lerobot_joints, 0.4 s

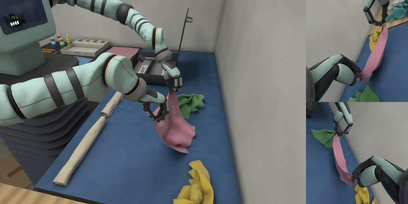R joints 50 39 -47 87 66 -67 38, 563 -124 174, 3 2 -100, 87 50 4, 0, tips 13 37 102, 17 48 104, 3 46 104. L joints 62 35 -65 78 65 -55 46, 582 69 160, 4 -2 -100, -87 50 -5, 0, tips 13 -35 103, 18 -47 105, 3 -45 104. Torso joints 356. Base. Camera 662 -528 527, -21 79 -58, 97 25 0
{"right_j1.pos": 49.7, "right_j2.pos": 39.2, "right_j3.pos": -47.4, "right_j4.pos": 87.4, "right_j5.pos": 66.5, "right_j6.pos": -67.0, "right_j7.pos": 38.4, "right_grip.pos": 0, "right_thumb_x.pos": 13.4, "right_thumb_y.pos": 36.5, "right_thumb_z.pos": 102.4, "right_index_x.pos": 17.2, "right_index_y.pos": 47.7, "right_index_z.pos": 103.9, "right_middle_x.pos": 3.0, "right_middle_y.pos": 46.3, "right_middle_z.pos": 104.1, "left_j1.pos": 62.0, "left_j2.pos": 35.1, "left_j3.pos": -65.3, "left_j4.pos": 78.0, "left_j5.pos": 64.6, "left_j6.pos": -55.3, "left_j7.pos": 46.0, "left_grip.pos": 0, "left_thumb_x.pos": 13.0, "left_thumb_y.pos": -35.3, "left_thumb_z.pos": 102.7, "left_index_x.pos": 17.6, "left_index_y.pos": -46.7, "left_index_z.pos": 104.8, "left_middle_x.pos": 3.2, "left_middle_y.pos": -45.1, "left_middle_z.pos": 103.5, "t1.pos": 355.9, "forward.pos": 0.0, "left.pos": 0.0, "turn_left.pos": 0.0}

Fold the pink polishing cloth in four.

{"right_j1.pos": 51.2, "right_j2.pos": 41.7, "right_j3.pos": -46.7, "right_j4.pos": 94.6, "right_j5.pos": 69.1, "right_j6.pos": -73.3, "right_j7.pos": 44.9, "right_grip.pos": 0, "right_thumb_x.pos": 13.6, "right_thumb_y.pos": 43.0, "right_thumb_z.pos": 100.3, "right_index_x.pos": 17.0, "right_index_y.pos": 42.4, "right_index_z.pos": 101.9, "right_middle_x.pos": 3.3, "right_middle_y.pos": 44.8, "right_middle_z.pos": 103.5, "left_j1.pos": 63.3, "left_j2.pos": 41.2, "left_j3.pos": -63.8, "left_j4.pos": 89.2, "left_j5.pos": 68.0, "left_j6.pos": -62.4, "left_j7.pos": 52.3, "left_grip.pos": 0, "left_thumb_x.pos": 14.1, "left_thumb_y.pos": -43.2, "left_thumb_z.pos": 99.6, "left_index_x.pos": 16.8, "left_index_y.pos": -40.7, "left_index_z.pos": 102.2, "left_middle_x.pos": 3.3, "left_middle_y.pos": -44.9, "left_middle_z.pos": 103.0, "t1.pos": 355.9, "forward.pos": -0.1, "left.pos": 0.0, "turn_left.pos": 0.0}
